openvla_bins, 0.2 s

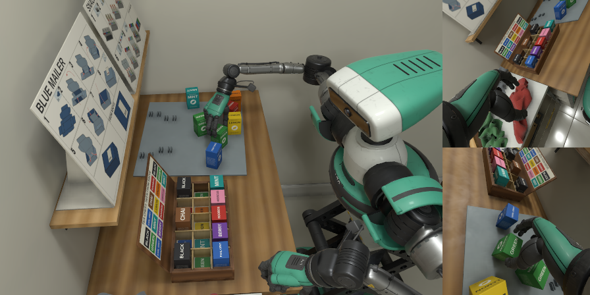R -8 -74 1452, 1 74 67, -57 56 -60, 64, tips 15 7 125, 24 86 126, 6 86 126, -10 40 66, -21 39 59. L 143 298 831, 1 74 68, 85 35 -39, 60, tips 15 -9 125, 24 -84 126, 6 -84 125, -10 -40 66, -21 -39 59. Base. Camera 1026, -1 -74 -68

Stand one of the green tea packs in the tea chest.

128 132 132 128 128 128 149 128 132 128 128 127 128 128 127 127 128 128 127 128 129 127 128 128 128 128 128 128 159 128 128 128 128 128 128 128 128 128 128 128 128 128 128 128 128 128 128
